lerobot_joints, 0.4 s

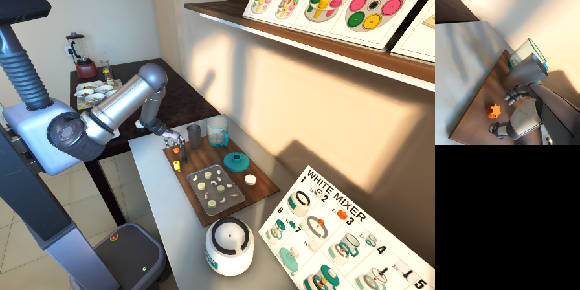R joints 119 10 32 116 -113 -61 148, 455 -83 47, 0 0 -100, 77 -64 0, 48, tips 13 9 105, 20 70 105, 5 70 105, -8 34 56. Torso joints 757. Base. Camera -84 -776 726, 62 48 -62, 61 -79 -1
{"j1.pos": 118.9, "j2.pos": 10.3, "j3.pos": 32.4, "j4.pos": 116.2, "j5.pos": -112.6, "j6.pos": -61.2, "j7.pos": 148.2, "grip.pos": 60, "thumb_x.pos": 12.6, "thumb_y.pos": 9.2, "thumb_z.pos": 104.5, "index_x.pos": 19.8, "index_y.pos": 69.8, "index_z.pos": 105.3, "middle_x.pos": 5.2, "middle_y.pos": 69.8, "middle_z.pos": 105.2, "ring_x.pos": -8.3, "ring_y.pos": 33.7, "ring_z.pos": 55.5, "t1.pos": 756.5, "forward.pos": 0.0, "left.pos": 0.0, "turn_left.pos": 0.0}

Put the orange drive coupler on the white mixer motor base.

{"j1.pos": 117.0, "j2.pos": 9.7, "j3.pos": 31.6, "j4.pos": 114.4, "j5.pos": -113.8, "j6.pos": -60.5, "j7.pos": 148.7, "grip.pos": 60, "thumb_x.pos": 12.7, "thumb_y.pos": 9.7, "thumb_z.pos": 104.6, "index_x.pos": 19.7, "index_y.pos": 70.0, "index_z.pos": 105.3, "middle_x.pos": 5.2, "middle_y.pos": 69.6, "middle_z.pos": 105.4, "ring_x.pos": -8.3, "ring_y.pos": 33.6, "ring_z.pos": 54.8, "t1.pos": 756.5, "forward.pos": 0.1, "left.pos": 0.1, "turn_left.pos": 0.0}
